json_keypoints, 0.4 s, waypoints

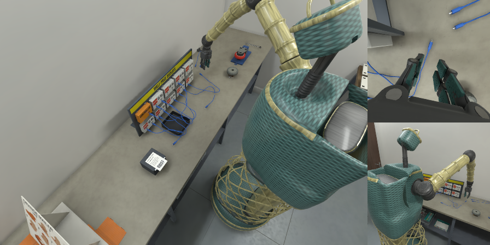R 827 -390 921, 4 -1 -100, -13 -99 1, 34. Base. Camera 13 668 1912, 43 -41 -81, -72 -69 -4
{"arm": {"points": [822.0, -388.6, 1040.4, 830.6, -363.4, 920.4, 823.4, -416.9, 920.8]}, "base": [0.0, 0.0, 0.000]}

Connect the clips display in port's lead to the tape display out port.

{"arm": {"points": [842.9, -385.6, 994.9, 853.2, -360.9, 874.9, 844.3, -414.1, 875.3]}, "base": [-0.1, 0.0, -0.001]}
